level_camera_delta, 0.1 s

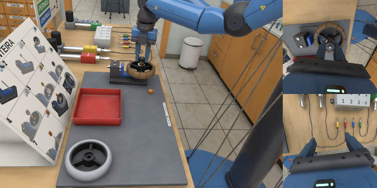R 44 369 1090, -42 89 18, -19 -28 94, 94. L 43 409 821, 0 100 0, 98 0 -18, 28. Camera 532, 6 59 81, 100 -10 0

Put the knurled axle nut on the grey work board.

R500500500 L501501500500442500472
